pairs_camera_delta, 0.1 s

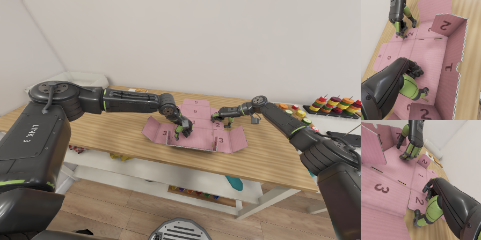R 217 27 684, -24 66 71, -92 -39 5, 36, tips 15 12 110, 15 81 111, 6 44 74, -10 40 66, -21 39 59. L 8 82 605, -17 80 58, -80 23 -56, 40, tips 15 -19 124, 21 -74 125, 4 -74 125, -12 -76 122, -28 -78 109. Base. Head 8 43. Camera 495, 0 -73 -68

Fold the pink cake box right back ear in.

R: position x=-6 y=-9 z=-6 rotation rx=+0.0 ry=-0.4 rz=+0.2 grip=-15 thumb thumb_x=+0 thumb_y=+4 thumb_z=-1 middle middle_x=+0 middle_y=+0 middle_z=+0 ring ring_x=+0 ring_y=+0 ring_z=+0 little little_x=+0 little_y=+0 little_z=+0 | L: position x=-3 y=+13 z=+8 rotation rx=-1.0 ry=-1.2 rz=+1.3 grip=+13 thumb thumb_x=+0 thumb_y=+0 thumb_z=+0 index index_x=+1 index_y=-25 index_z=+0 middle middle_x=+0 middle_y=-1 middle_z=+1 ring ring_x=+0 ring_y=+0 ring_z=+0 little little_x=+0 little_y=+0 little_z=+0 | head pan=-0.1 tilt=+0.0
